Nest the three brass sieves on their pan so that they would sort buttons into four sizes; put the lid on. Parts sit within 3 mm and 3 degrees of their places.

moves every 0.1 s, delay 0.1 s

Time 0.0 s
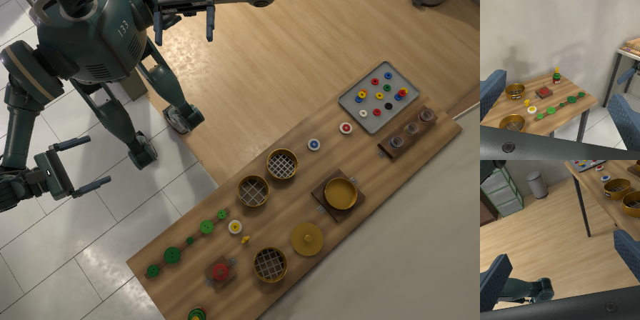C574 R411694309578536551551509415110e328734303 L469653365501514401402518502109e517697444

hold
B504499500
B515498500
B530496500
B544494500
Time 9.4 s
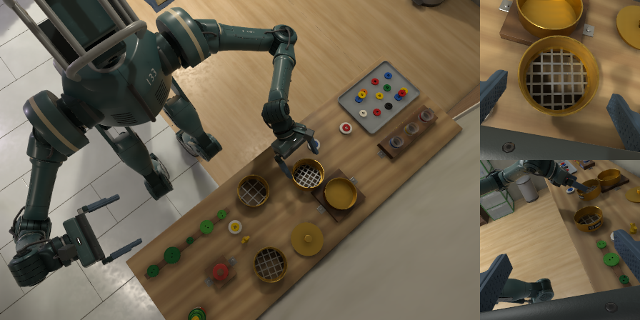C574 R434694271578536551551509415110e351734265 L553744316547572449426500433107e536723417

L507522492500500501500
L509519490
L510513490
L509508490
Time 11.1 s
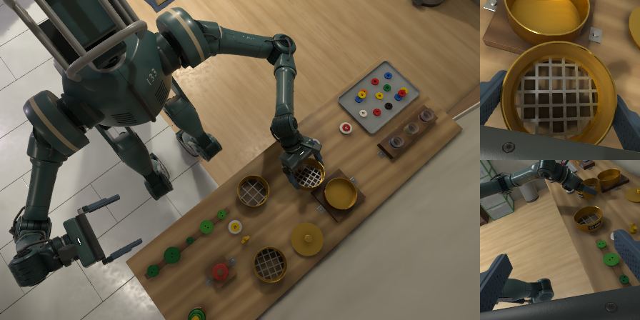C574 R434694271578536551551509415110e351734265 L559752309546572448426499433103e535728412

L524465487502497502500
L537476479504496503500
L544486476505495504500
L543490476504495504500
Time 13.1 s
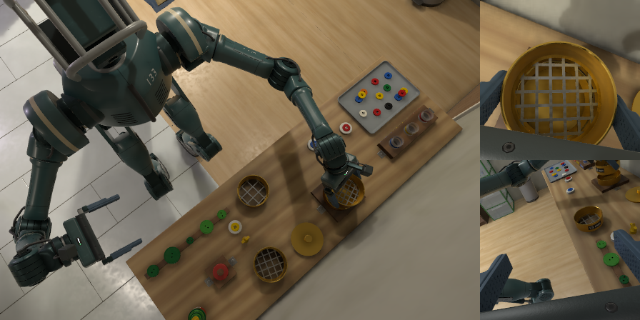C574 R434694271578536551551509415110e351734265 L585742294544581461433500426103e535719384

L499510500
L500507500
L500506500
L500503500
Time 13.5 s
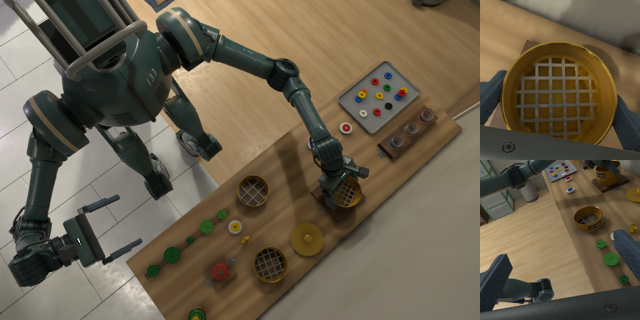C574 R434694271578536551551509415110e351734265 L584747294543581461433500426103e535721385

hold
L500500500
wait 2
L500501500500500500510
hold
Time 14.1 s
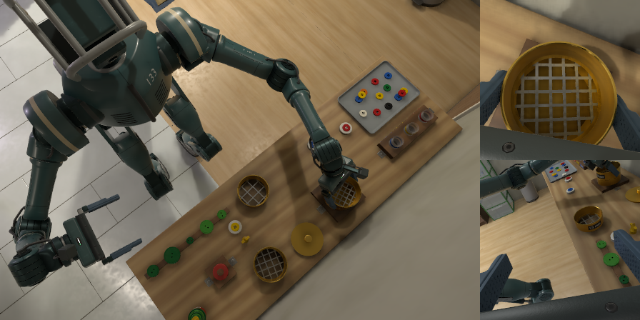C574 R434694271578536551551509415110e351734265 L584748294544581461433500426103e535722385

hold
hold
hold
hold
L498489502
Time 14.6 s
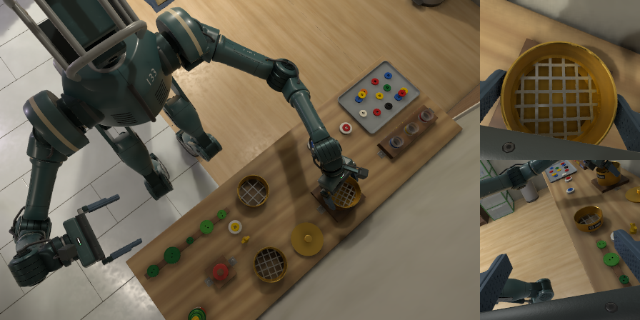C574 R434694271578536551551509415110e351734265 L584748294544581461433500426109e535722385

L496478504
L493467505
L490465503500501500500
L483472494499504500500
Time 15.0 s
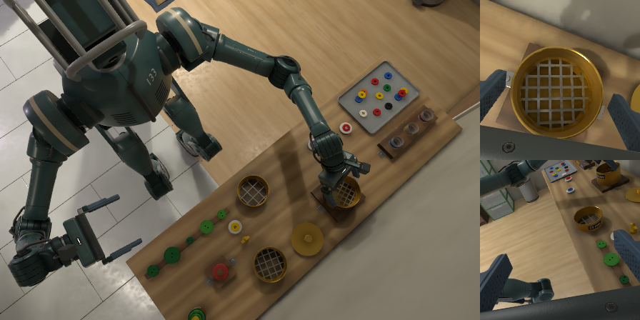C574 R434694271578536551551509415110e351734265 L582738296544581460433500426109e536719386

L475485484499507500500
L467498473499510499500
L463505467498512499500
L461509465498513499500
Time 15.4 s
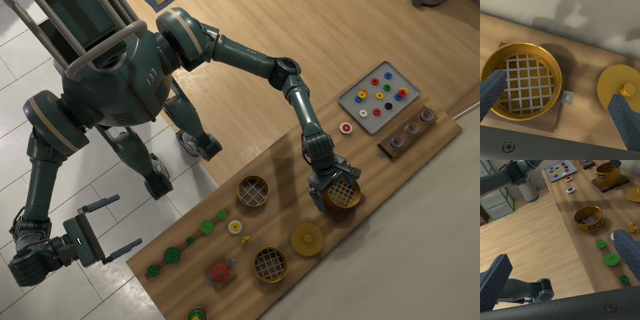C574 R434694271578536551551509415110e351734265 L573732289540580456426500432109e535717383

L461509465497513499500
L460509465497513499500
L460509465498513499500
L460508465498513499500
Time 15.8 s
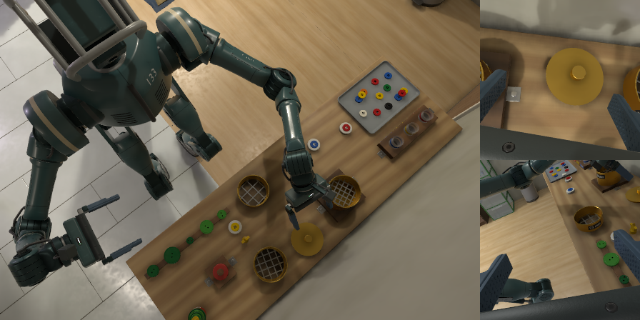C574 R434694271578536551551509415110e351734265 L554737273531577445413499450109e532720375

L461508465497512499500
L461509465497513499500
L461509466498513499500
L464508470498511499500
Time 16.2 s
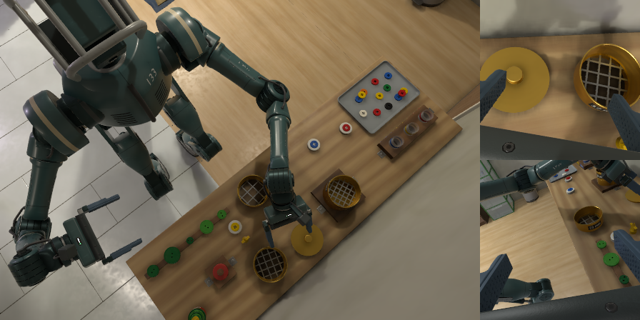C574 R434694271578536551551509415110e351734265 L537740258521575437406499467109e527722366

L470506474498509499500
L478504481498507499500
L485502487499505499500
L493501494499503500500
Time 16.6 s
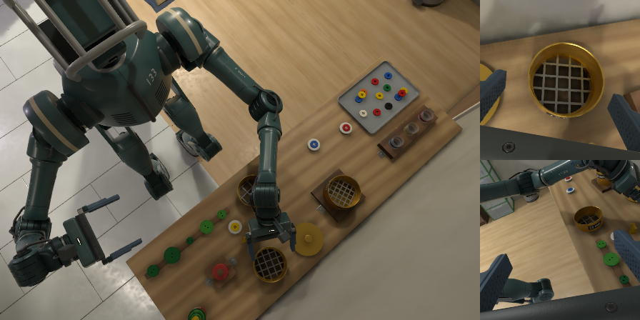C574 R434694271578536551551509415110e351734265 L525743248514573433402500479109e521723358

hold
hold
hold
L499510499
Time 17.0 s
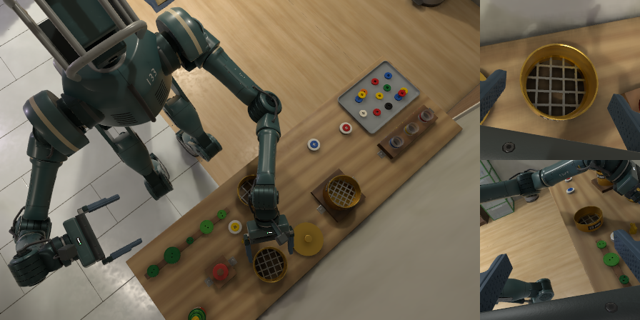C574 R434694271578536551551509415110e351734265 L524743247513573433402500481109e520723357

L499520498
L500525495
L501522492
L501517489
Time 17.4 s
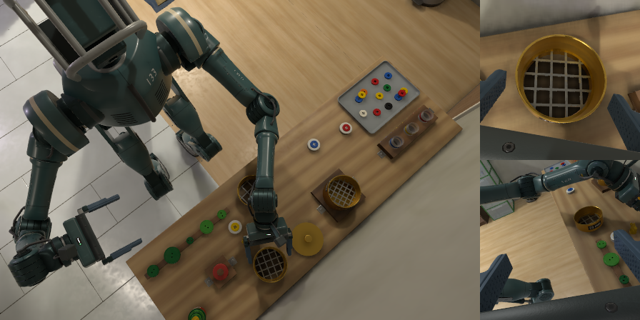C574 R434694271578536551551509415110e351734265 L524750246513573433402500481109e519725357

L502513487
L503508487
L502506489
L501503494
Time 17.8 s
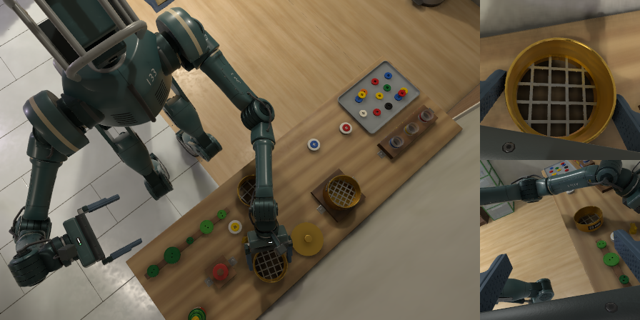C574 R434694271578536551551509415110e351734265 L525756240513573433402500481109e515726353

hold
hold
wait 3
L501500499
hold
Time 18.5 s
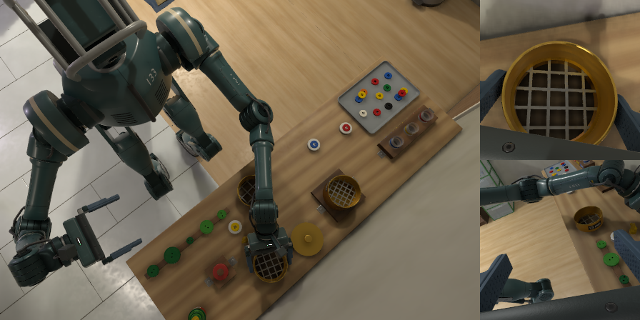C574 R434694271578536551551509415110e351734265 L525756239513573433402500481109e514725351

L500500499
hold
hold
L500500500500500500480
hold
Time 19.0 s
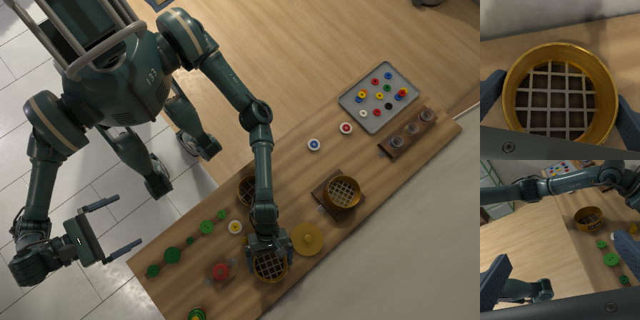C574 R434694271578536551551509415110e351734265 L525756239513573433402500481109e513725351

hold
hold
L500494500
L500484500
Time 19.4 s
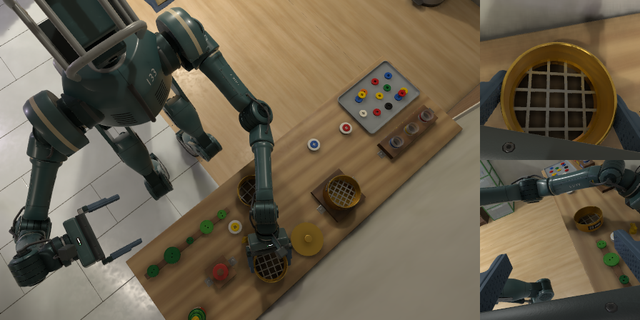C574 R434694271578536551551509415110e351734265 L525756239513573433402500481103e513725351

L502471502500499500500
L506462507500498500500
L516464515500495500500
L527474525500492500500
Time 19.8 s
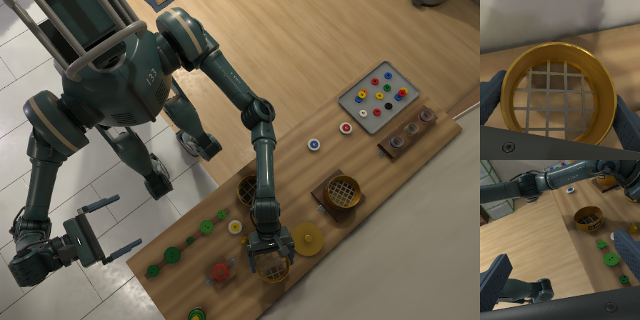C574 R434694271578536551551509415110e351734265 L526746240514573433402500480103e516721351

L534483533500490500500
L537488536500488500500
L537490536500488500500
L537490537500488500500
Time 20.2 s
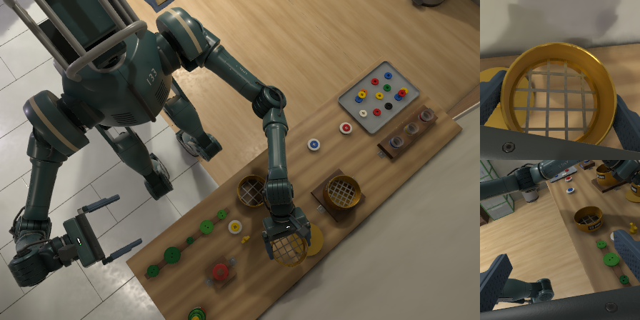C574 R434694271578536551551509415110e351734265 L540738253523573436406500466103e524719361

L537490537500488500500
L538490537500488500500
L537490536500489500500
L537489537500489500500
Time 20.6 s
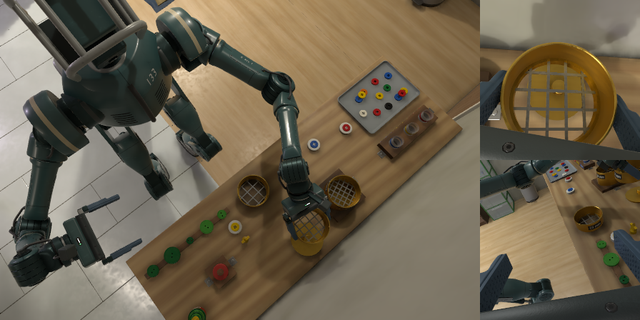C574 R434694271578536551551509415110e351734265 L556734268534573441414500450103e531718372

L537489537500488500500
L538490537501488499500
L535490535500489499500
L531490532500490500500
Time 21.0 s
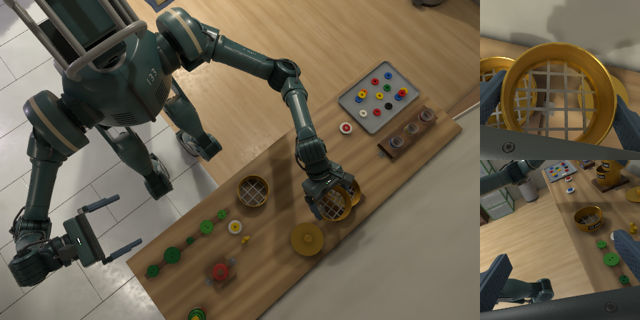C574 R434694271578536551551509415110e351734265 L570730282543573447422500437103e535716383

L525492525500492500500
L517495517500494500500
L510497510500496500500
L504498505
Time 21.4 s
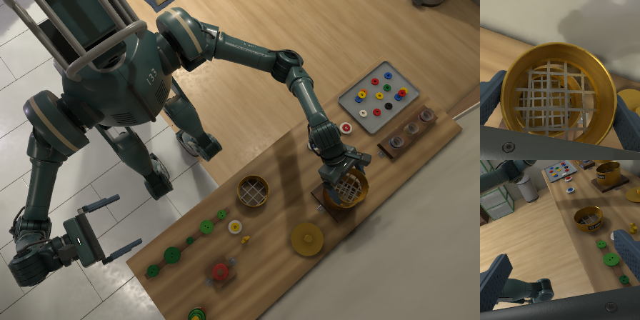C574 R434694271578536551551509415110e351734265 L582727294549573453431500427103e537715389

hold
hold
hold
hold
L500505497
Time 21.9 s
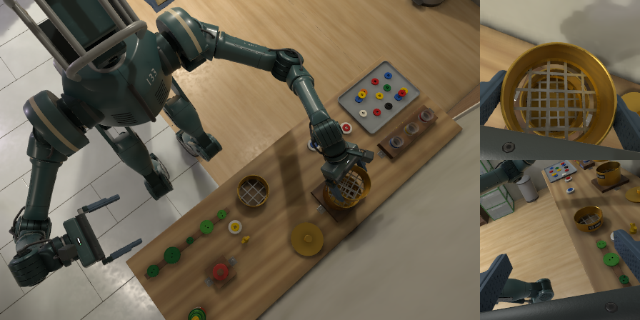C574 R434694271578536551551509415110e351734265 L584726296551573454433500426103e537715389

L501511495
L502516495
L502518496
L501518497
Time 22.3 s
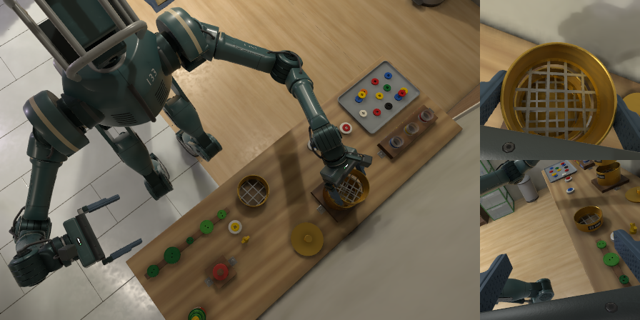C574 R434694271578536551551509415110e351734265 L585731294550573454433500426103e537716388

L500515498
L499511500
L499509500
L500506500
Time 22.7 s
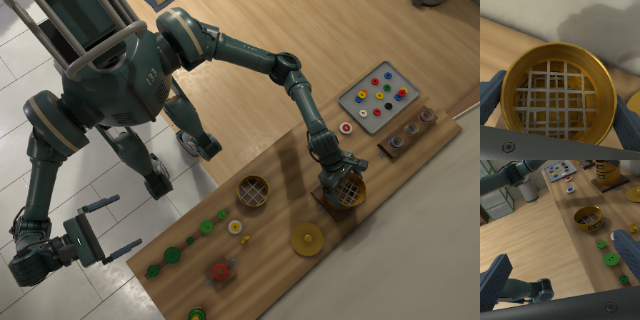C574 R434694271578536551551509415110e351734265 L584738294550573454433500426103e536719389

L500504500
L500502501
hold
hold
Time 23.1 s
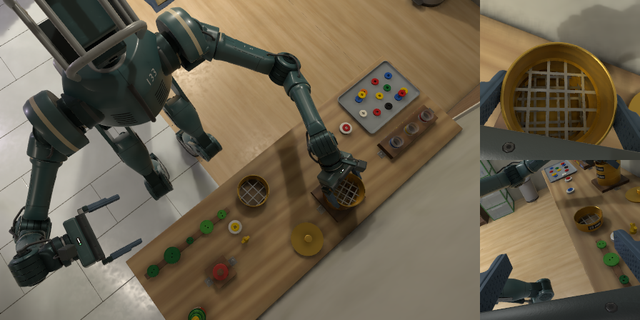C574 R434694271578536551551509415110e351734265 L585740294551573454433500426103e536720389

hold
L500501500500500500510
hold
hold
hold
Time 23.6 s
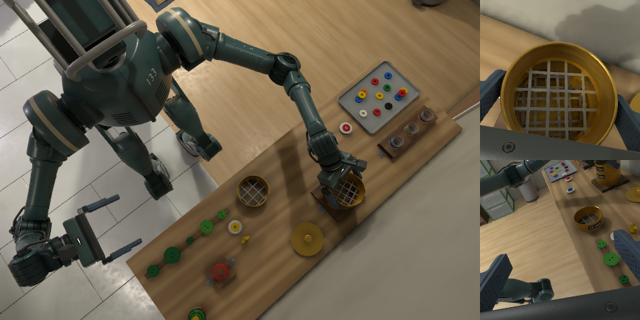C574 R434694271578536551551509415110e351734265 L585740294551573454433499426109e536720389

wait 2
L498488502
L495475504
L491464506
L486463507501501500500
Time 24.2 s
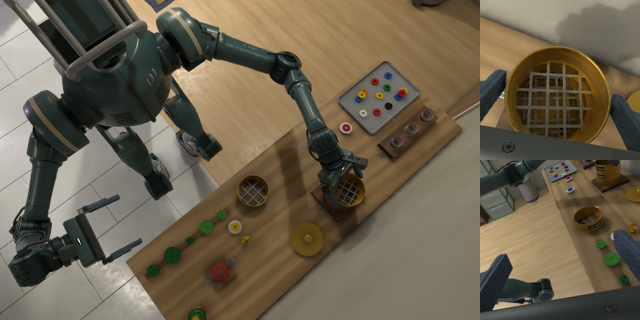C574 R434694271578536551551509415110e351734265 L584735295551573454433500426109e537718390

L473477506501504500500
L460496505501506501500
L451510505501508501500
L447515505502509501500
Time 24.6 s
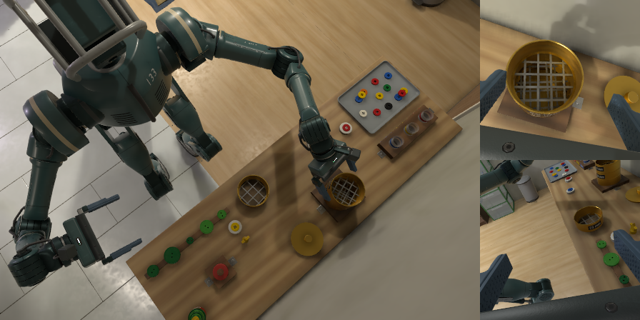C574 R434694271578536551551509415110e351734265 L575725297549573452430500428109e538716392

L445517505502509501500
L444518504501509501500e497514506
L444518504501509502500
L444517504502509502500
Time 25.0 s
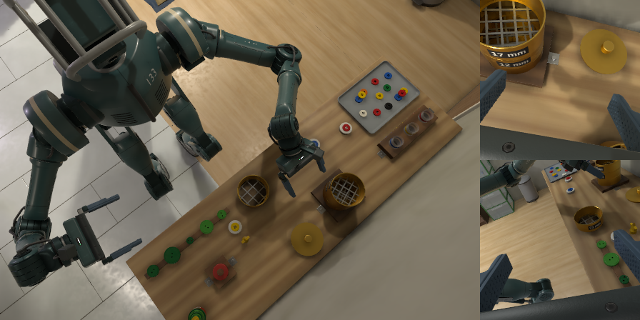C574 R434694271578536551551509415110e351734265 L550731299541574447421501439109e537721397

L444517505502509501500
L445517505501509501500
L449516505501508501500
L455514503501507501500
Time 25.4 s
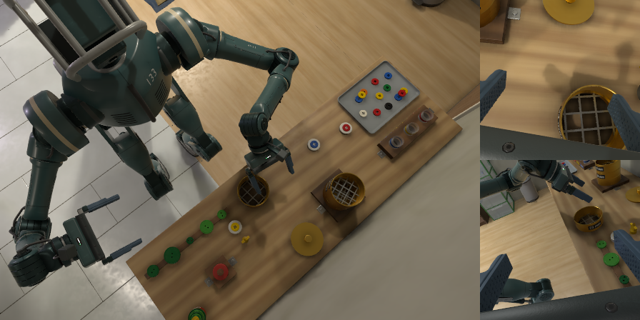C574 R434694271578536551551509415110e351734265 L529738301534576444414501448109e536726397

L466510502501506501500
L477507502501504501500
L489504502
hold
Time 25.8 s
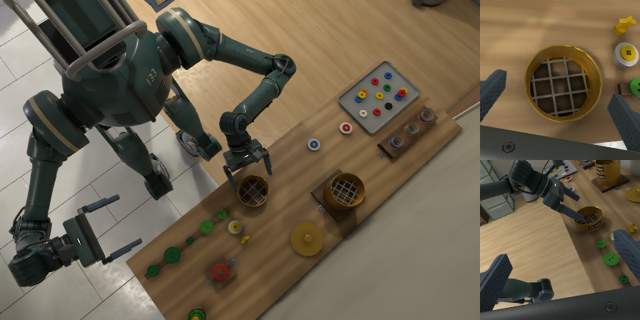C574 R434694271578536551551509415110e351734265 L511743302528577442410500457109e534729393

hold
L500509499
L500518498
L501523495
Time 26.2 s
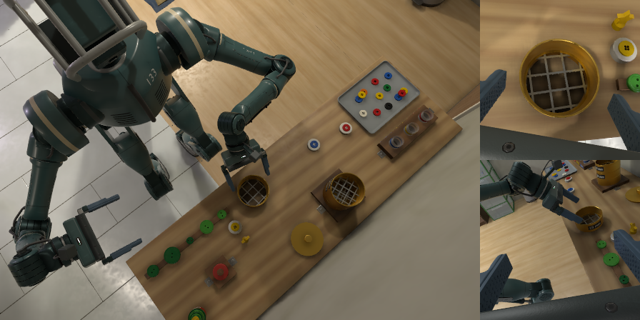C574 R434694271578536551551509415110e351734265 L510745303528577442410500457109e534730393

L503522492
L505517488
L506511487
L505507488
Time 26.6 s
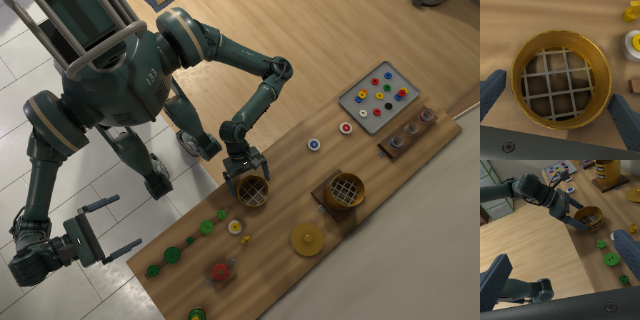C574 R434694271578536551551509415110e351734265 L511754299527577442410500457109e532734394

L504506491
L503503495
L502501498
hold
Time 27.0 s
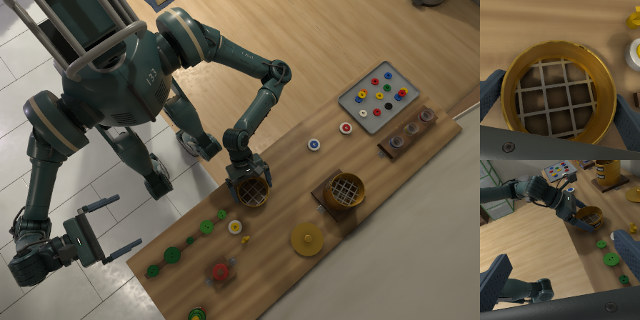C574 R434694271578536551551509415110e351734265 L513756295527577443410500457109e531735392

hold
L499500500500500500480
hold
L500500500
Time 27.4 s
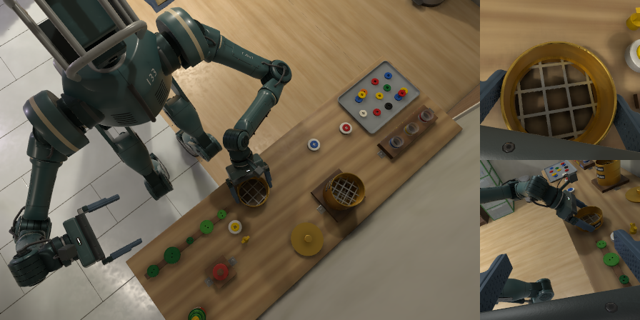C574 R434694271578536551551509415110e351734265 L513756295528577443410500457104e531735392

hold
L500498500
L500488500
L501476500
L507465500500499500500
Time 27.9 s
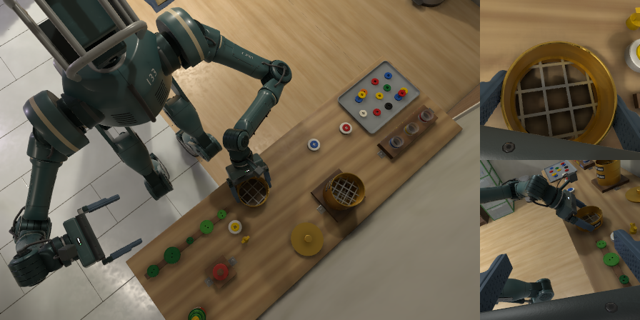C574 R434694271578536551551509415110e351734265 L513756295527577443410500457103e531734391

L516460500500498500500
L530465500500495500500
L543474500499493500500
L550479500499492500500
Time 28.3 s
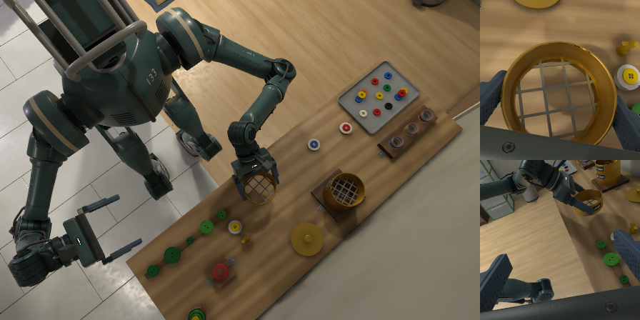C574 R434694271578536551551509415110e351734265 L520740295529577444411500454103e534727389

L552481500500492500500
L552481500500491499500
L552482500499491499500
L552482501499492499500
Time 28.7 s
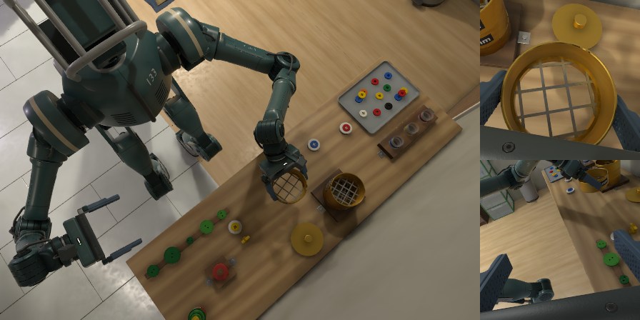C574 R434694271578536551551509415110e351734265 L542732295536578448417500444103e536722391

L552482501500492500500
L552482501500491500500
L551482500499491499500
L547483500499492499500
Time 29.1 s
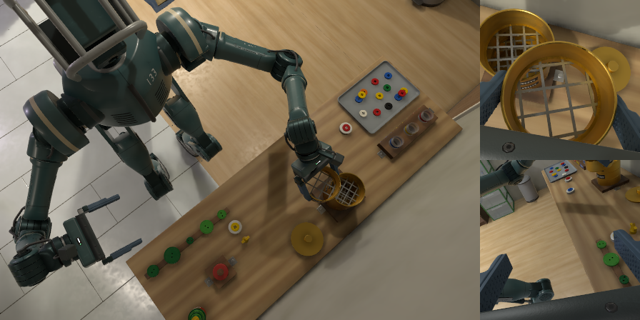C574 R434694271578536551551509415110e351734265 L564725296542578453425500434103e537716389

L541485500500493499500
L530488500500495499500
L519492500500497499500
L510496500
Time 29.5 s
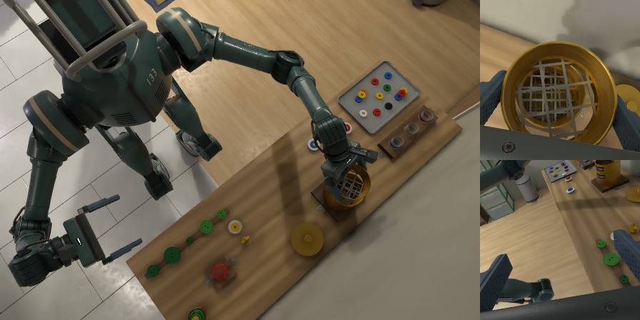C574 R434694271578536551551509415110e351734265 L582719296546577457432500427103e537710384

hold
hold
hold
hold
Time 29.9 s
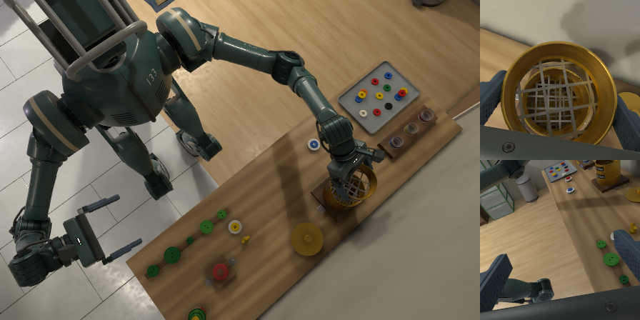C574 R434694271578536551551509415110e351734265 L584718296547577457433500426103e537709384

L499505498
L499510497
L500516497
L500518497
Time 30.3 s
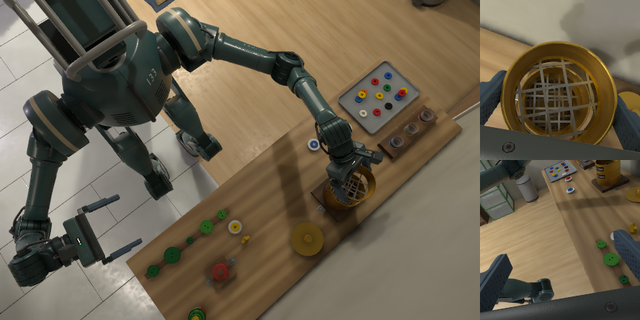C574 R434694271578536551551509415110e351734265 L584720295547577457433500426103e537711383

L500518498
L500514499
L500511500
L499509500
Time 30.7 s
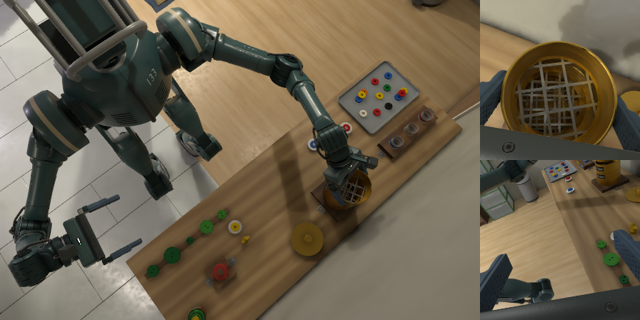C574 R434694271578536551551509415110e351734265 L584727294547577457433500426103e536714384

L499507500
L500505500
hold
hold
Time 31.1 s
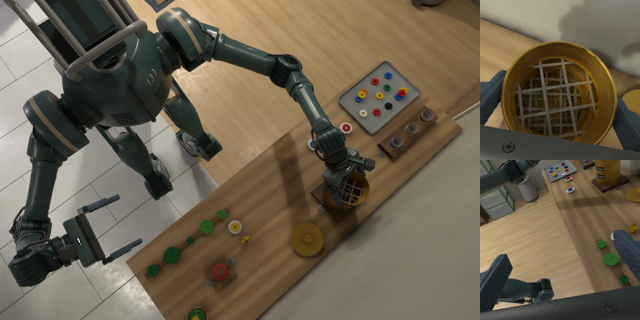C574 R434694271578536551551509415110e351734265 L584731294547577457433500426103e536716385

L500500500500500500510
hold
hold
hold
